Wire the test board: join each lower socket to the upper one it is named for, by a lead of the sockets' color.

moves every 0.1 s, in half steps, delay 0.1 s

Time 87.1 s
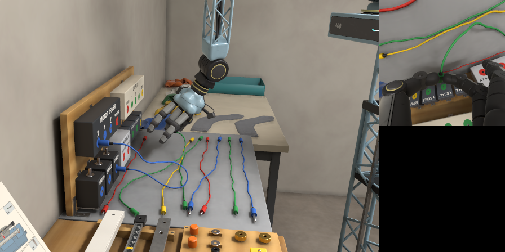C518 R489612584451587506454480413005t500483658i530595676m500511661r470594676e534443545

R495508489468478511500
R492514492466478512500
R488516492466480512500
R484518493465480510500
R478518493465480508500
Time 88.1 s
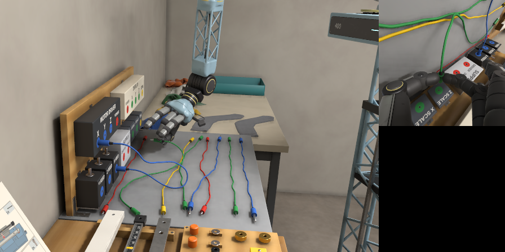C518 R477620578448565444493431428005t500483659i530595676m500511661r470594676e532463596

Rt500524483i500499501m500465471
R498500502500500500500t500521485i500495502m500468476r500496502
Rt500518488i500492503m500473481r500492503
Rt500515490m500477485
R498500500t500513491i500498501m500480487r500498501
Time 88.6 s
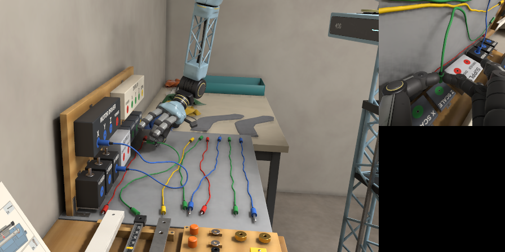C518 R472621579450562439495428431005t500483659i530591678m500511661r470591678e531468598

R484500502i500503499r500503499
R468498505i500505498r500505498
R461498507500498498500
R461498507i500503499r500504499
R464498504
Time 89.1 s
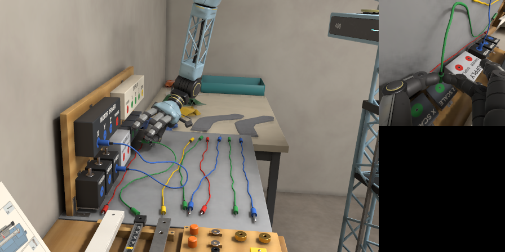C518 R466621579451562439495428431005t500483659i530592677m500511662r470591677e531470598

R467500501500500500500
R475502499
R483504496
R487502497
R489502498
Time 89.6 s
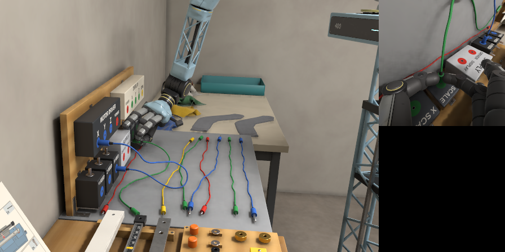C518 R459622580452562438495428431005t500483659i530594677m500511662r470594677e531473596

R492502500
R494500501t500515490i500501499m500476484
Rt500518489m500473481
Rt500520486m500470477
Rt500522485m500467474
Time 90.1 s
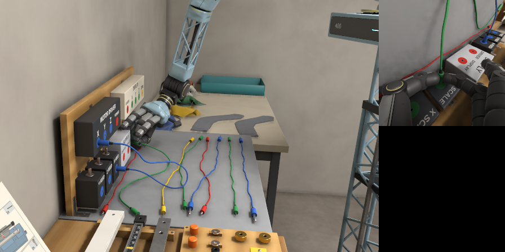C518 R458622579452562438495428431005t500483659i530594676m500511662r470594677e530474596

Rt500524482m500464470
Rt500525481m500463468
R495496507
R494492510
R488492511
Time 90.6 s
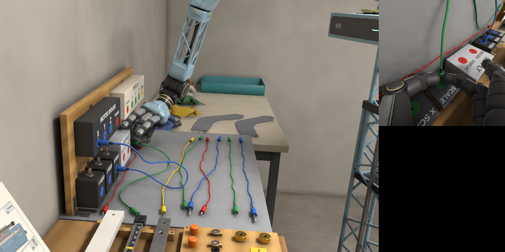C518 R458622580452562438495428431004t500484659i530595676m500511662r470594677e530474596

R483496508
R484498504
hold
Rt500518488m500468474
Rm500468474r500504498
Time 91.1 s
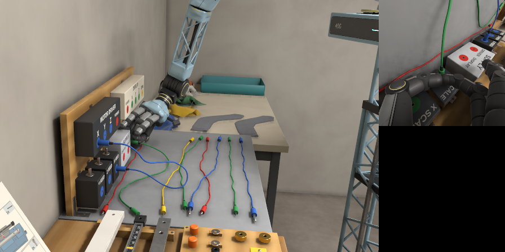C518 R456621581451562439497428430000t500490654i530595676m500506657r470591678e531474596

Rt500519488
Rt500518488r500503498
R498498500500500498500t500512493i500508496m500477483r500506497
R502500500500500500500t500499500i500520489m500497496r500518491
R502500500t500488503i500524486m500513502r500530482
R504498499t500487503i500520487m500515502r500524486
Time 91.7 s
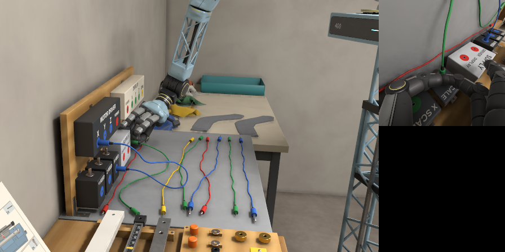C518 R456622581451562439497429430000t500489655i530603672m500506658r470595677e531474596

R510496498i500513490m500514503r500520486
R519492494m500512504r500518486
R523494491501504504500t500498501r500518485
R519498492504510507500m500501501r500518485
R511504487507516511500m500498500r500517485
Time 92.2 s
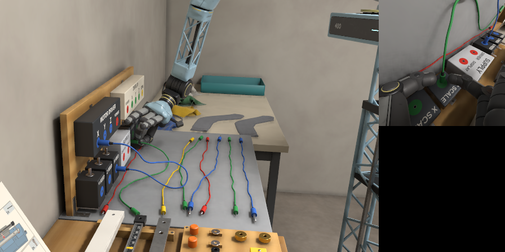C518 R460622581450563440496430429023t500477657i530624658m500523660r470613666e531472596

R505506487509518514500t500501500r500518483
R502508491506512509500m500498499r500504496
Rr500497504
R500500502500502500500r500494506
hold
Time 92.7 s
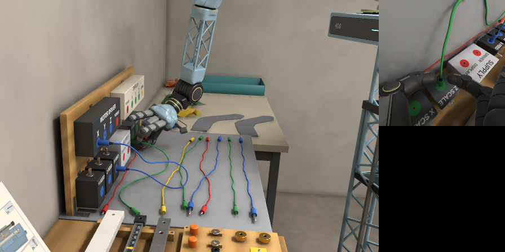C518 R461623578439561450494433426020t500477658i530624657m500521660r470631651e531470595

hold
Rr500502498
R500500500
Rt500503500m500497500r500503497
R500502498t500505500m500495500r500502498
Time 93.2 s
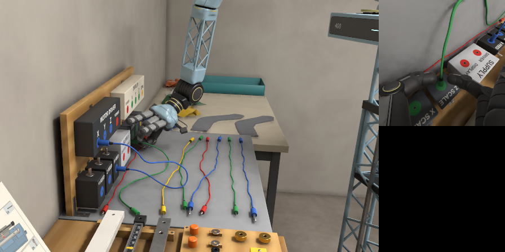C518 R461623578439561450494433426020t500477658i530624657m500520660r470623659e531470595

R499502496
Rt500504500m500495500
Rt500503500m500495500
Rt500503500m500495500
Rt500504500m500495500
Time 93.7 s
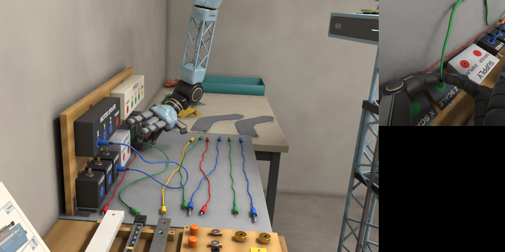C518 R461624578439561450494433426008t500483658i530624657m500514660r470622660e530470595

Rt500504500m500495500
R498498500t500500499m500499500
R495498503t500509494i500498501m500485491r500501499
R489498505t500518488i500495504m500473480r500498502
R484498504t500524483i500492507m500465471r500494505
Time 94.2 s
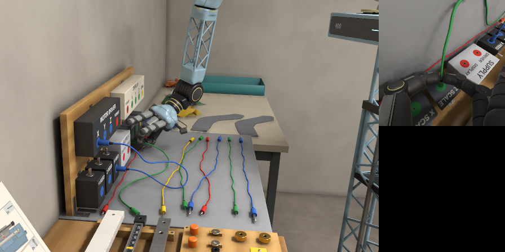C518 R461623578439561450494433426002t500485658i530623658m500510660r470621660e530470595

R480498502t500523484i500493506m500466472r500492506
R478496501i500494504m500466473r500491506
R476496503i500495504r500493505
Ri500497502r500492505
R484496504r500492505
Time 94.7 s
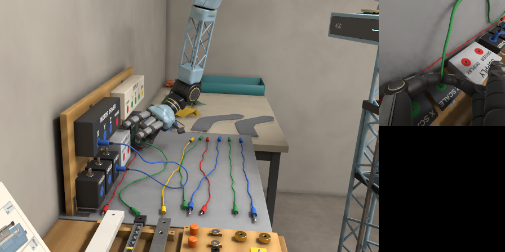C518 R459624578439562450493433426000t500486656i530608670m500509658r470611668e530471595

hold
Rt500522485i500498501r500495503
R480496504
R477494505i500497502r500497502
R473494506i500496502r500498501
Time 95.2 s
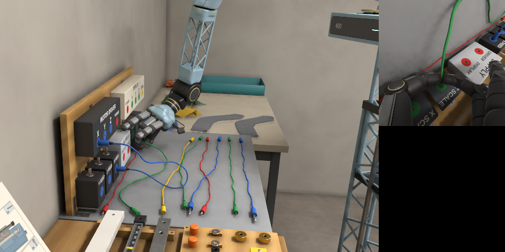C518 R459624578439562450493433426000t500486656i530607671m500509658r470602674e530471595

hold
hold
Ri500497501m500467475
hold
R483496506t500519488i500499500m500470479r500501499
R497498503t500508495i500511494m500486491r500505497
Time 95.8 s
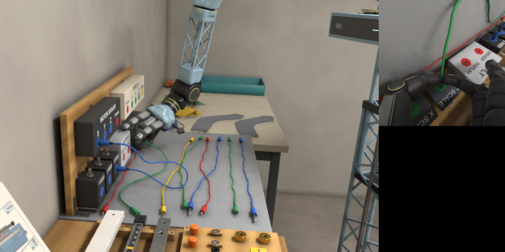C518 R458624578439562450493433426000t500487656i530600674m500509657r470601674e530472595

R504500499500500500500t500494500i500519488m500506500r500516490
R504500499t500489501i500518488m500513502r500516489
Rt500488502i500512491m500515502r500514490
Rt500492502i500508493r500510492
Rt500497501i500505495m500504501r500508493
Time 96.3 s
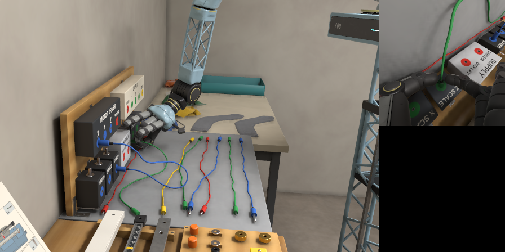C518 R459624578439561450493433426017t500478657i530620662m500519659r470617664e530471595

Rr500502498
Ri500505496m500498500r500503497
Ri500503497r500506494
Rm500499500r500505495
Ri500504496r500503498
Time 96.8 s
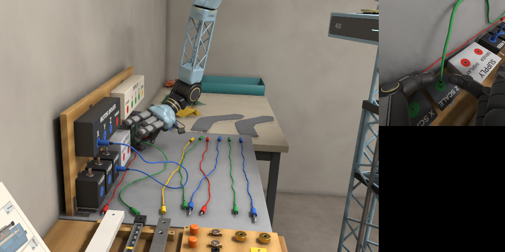C518 R459624578439562450493433426024t500475658i530621660m500522660r470619662e530471595

Ri500503497r500505495
R509496504i500503497r500503497
R523488509i500503497
R538480512506500499500i500503497r500505496
R551478509514500499500i500506494r500503497
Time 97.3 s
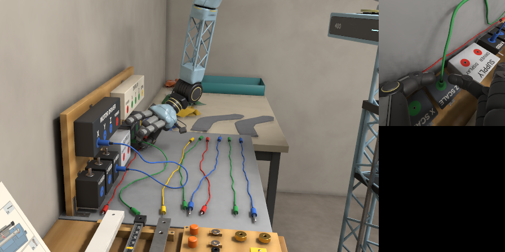C518 R461623579439562450493433426024t500475658i530618663m500522660r470622659e531469595

R559478505522500499500r500501499
R562480502530500497500i500507494
R551478509534496494500
R532476522532490495500i500503497
R496478536521484495500i500503497
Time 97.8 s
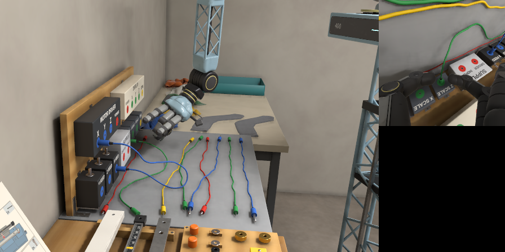C518 R476617581441572464493450413024t500475658i530622660m500522660r470625657e531455585

R457484547505480495500i500503497
R436488551494480493500i500503497
R435490549492480494500i500505496
R452492533495486495500
R479496515
